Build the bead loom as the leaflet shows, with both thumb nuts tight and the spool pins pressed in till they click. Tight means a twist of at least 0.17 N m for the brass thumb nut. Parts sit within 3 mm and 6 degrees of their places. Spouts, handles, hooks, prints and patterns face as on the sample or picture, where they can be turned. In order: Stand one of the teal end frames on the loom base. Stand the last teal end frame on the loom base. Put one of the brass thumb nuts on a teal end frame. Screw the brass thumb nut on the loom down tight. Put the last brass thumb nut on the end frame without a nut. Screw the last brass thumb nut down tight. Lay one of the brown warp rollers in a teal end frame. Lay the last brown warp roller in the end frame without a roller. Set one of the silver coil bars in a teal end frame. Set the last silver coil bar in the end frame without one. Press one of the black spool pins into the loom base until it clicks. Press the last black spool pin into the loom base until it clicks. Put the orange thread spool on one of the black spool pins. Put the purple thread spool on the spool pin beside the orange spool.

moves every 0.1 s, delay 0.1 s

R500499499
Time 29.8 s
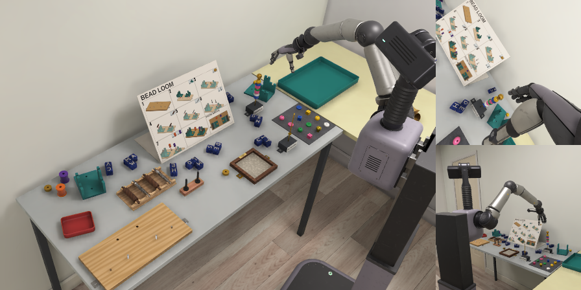C543 R587775669500600500419500558081t513490603i518589604m503590605r489590602e641695602

hold
R500498499e500502498
Re500505496
Re499508494
Re499511492
Re499514491
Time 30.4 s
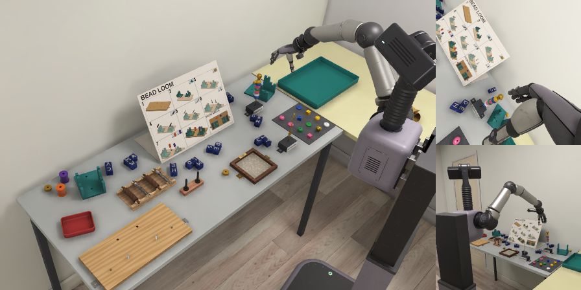C543 R588775669500600500419500558081t513490603i518589604m503590605r489590602e641697601

Re499517490
Re499519490
Re499520490
Re500521490
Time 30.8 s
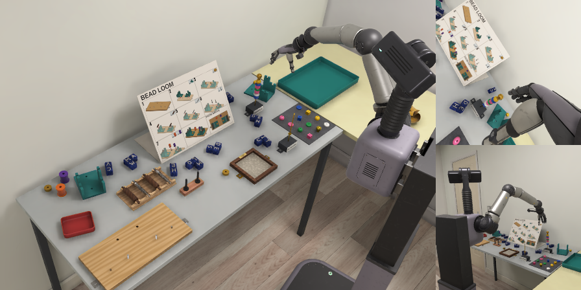C543 R588775669500600500419500558081t513490603i518589604m503590605r489590602e641702598

Re500522491
R500499498e500522491
Re500521492
Re500519494
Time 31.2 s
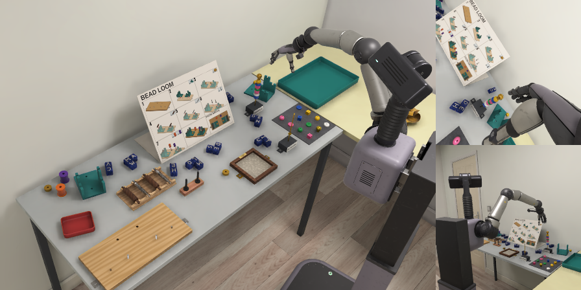C543 R588775669500600500419500558081t513490603i518589604m503590605r489590602e641709595

Re500516495
R500500498e500513497
Re500510498
hold
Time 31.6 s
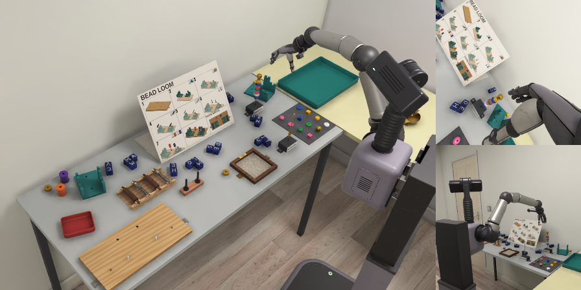C543 R588775669500600500419500558081t513490603i518589604m503590605r489590602e641714593

hold
hold
hold
B502500499
B510497494
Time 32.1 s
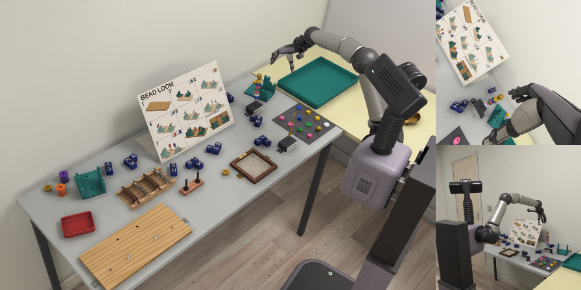C543 R588775669500600500419500558081t513490603i518589604m503590605r489590602e641716593

B523493486
B537488477
B548485470
R497503504 B554482466
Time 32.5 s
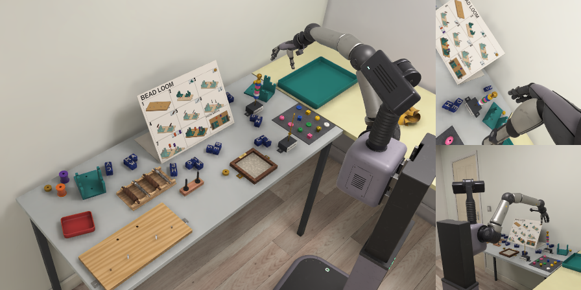C543 R588774678500600500421500561081t513490603i518589604m503590605r489590602e638716601

B556482466
B553483467
B546486471
B535489478
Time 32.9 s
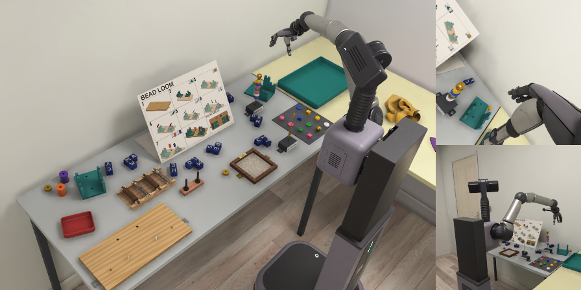C543 R590775706500600500428500569081t513490603i518589604m503590605r489590602e632716623

B521493487
hold
hold
hold
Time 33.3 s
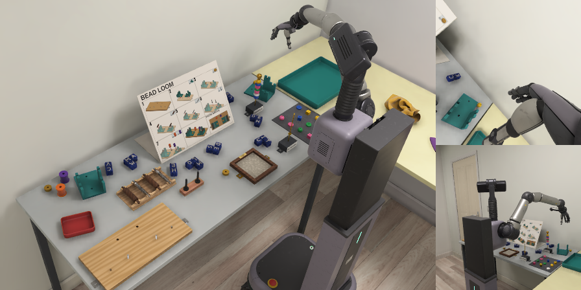C543 R591776718500600499431500572081t513490603i518589604m503590605r489590602e631715632

hold
hold
hold
hold
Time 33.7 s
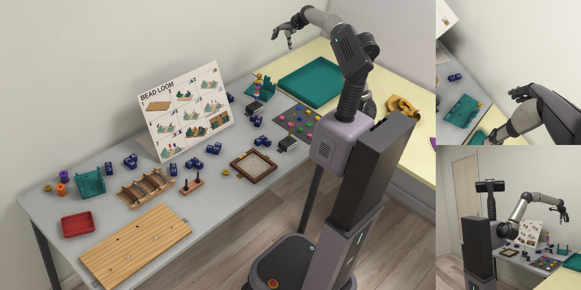C543 R592775717500600500431500572081t513490603i518589604m503590605r489590602e630716632

hold
hold
Re513498504
Re524498508
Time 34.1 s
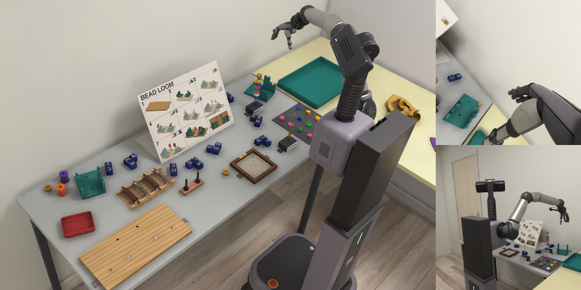C543 R592775717500600500431500572081t513490603i518589604m503590605r489590602e630716632

Re532498511
Re533500512
Re533502512
Re532505513
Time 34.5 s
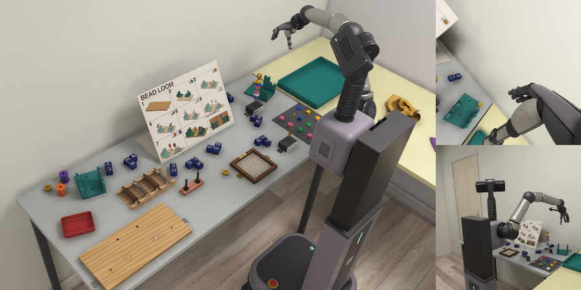C543 R592775717500600500431500572081t513490603i518589604m503590605r489590602e639715635

Re531507514
Re530509514
Re529511515
Re528514515
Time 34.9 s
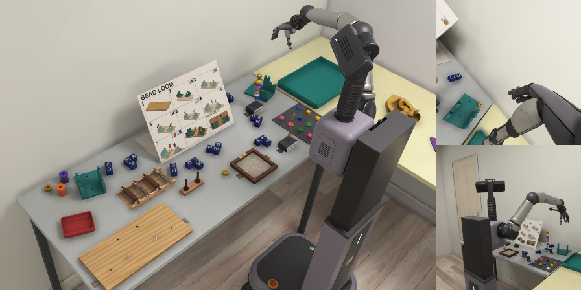C543 R592775717500600500431500572081t513490603i518589604m503590605r489590602e649717640

R499499500500501500500e524514514
R498501501500506500500e511508508
R497505503501513500500
R496514502501522500500
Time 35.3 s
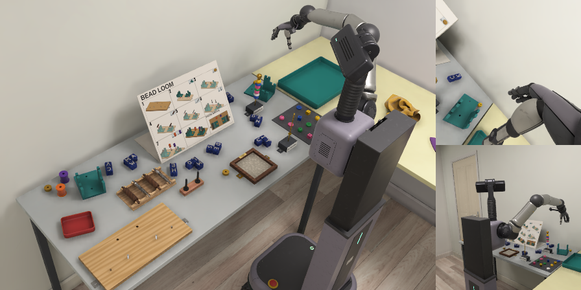C543 R592775717500600499431500573081t513490603i518589604m503590605r489590602e656721645

R496523500500530499500
R498530500500536500500
R499533500500539500500
R500534500501540500500
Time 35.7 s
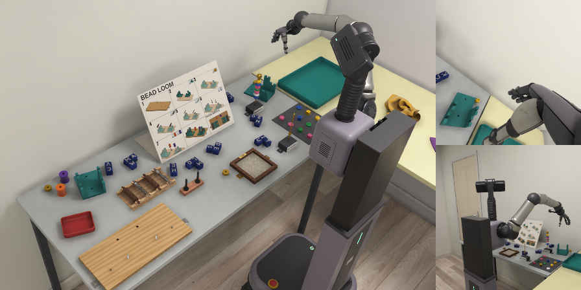C543 R591780718500600499451501587081t513490603i518589604m503590605r489590602e645717640

R499534500501541500500
R499534500501541500500
R499533500501540500500
R499533500501540500500
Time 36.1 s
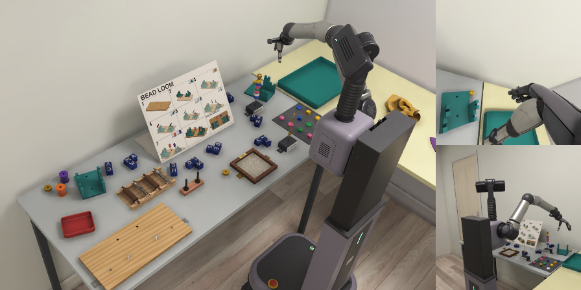C543 R591793718500600499500501600081t513490603i518589604m503590605r489590602e624720634

R499531499501537500500e459533502
R498526499501531500500e471530505
R499520498500523500500
R500511499500514500500
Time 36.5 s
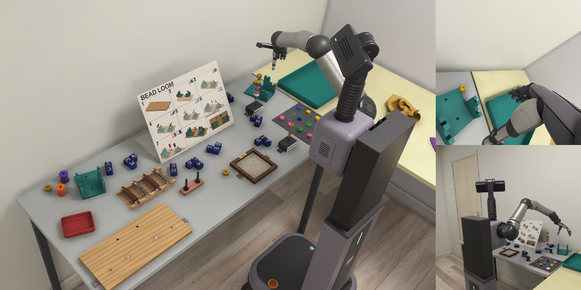C543 R590804718500600500541500591081t513490603i518589604m503590605r489590602e610730633

hold
hold
hold
hold
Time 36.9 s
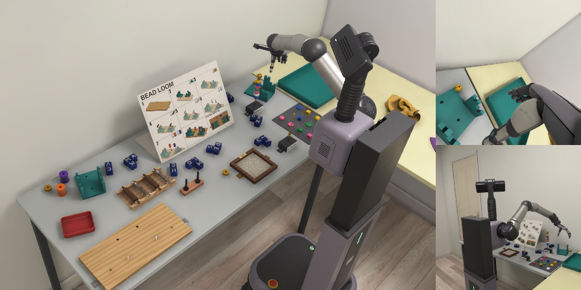C543 R590807718500600500552500585081t513490603i518589604m503590605r489590602e607733634

hold
hold
R500498498
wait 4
Rr500498500
Ri501500500m501500500r500479500
Ri502500500r501454487
Rm502500500r502450465
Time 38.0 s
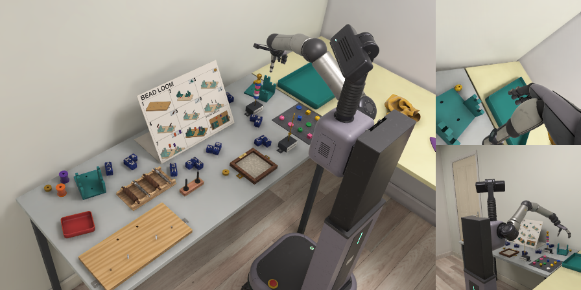C543 R590807718500600500552500586081t513490603i518589604m504590605r489577603e607733634

Rr502466454
Rr501489468
Rr501498485
Rr500500496
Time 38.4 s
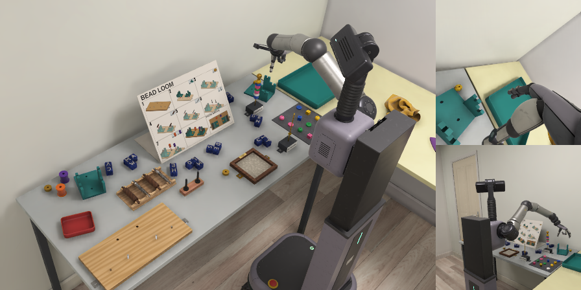C543 R590807718500600500552500586081t513489603i520589604m505590605r491534558e607733634

R499499500t500505501i500492501m500495500
R497500505t500512501i500485501m500488500r500500499
R494503512m500488500
R490513520t500512500i500489500m500488500
